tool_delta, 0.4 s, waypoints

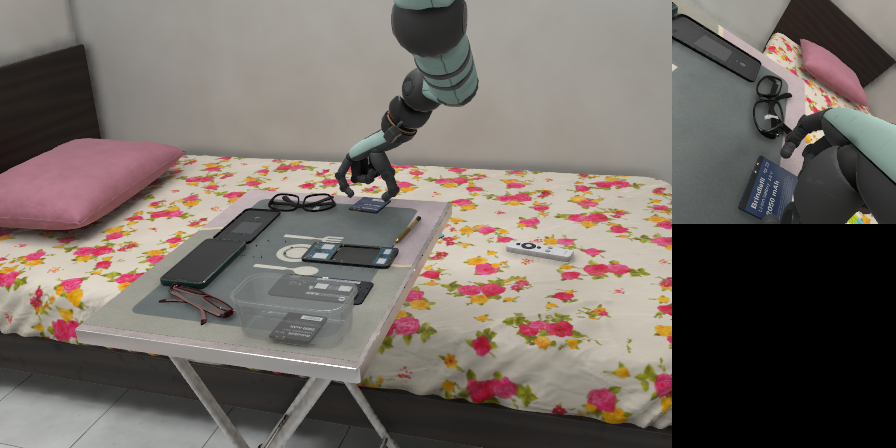R 31 498 1344, 0 100 1, -83 0 56, 37, tips 15 11 115, 24 81 116, 5 44 74, -11 40 66, -27 38 59. Base. Camera 521, -2 38 93, 100 6 0

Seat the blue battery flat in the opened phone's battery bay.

R496501508500501500499t500500500i500500500m500500499r500500500l500500500 B500500500
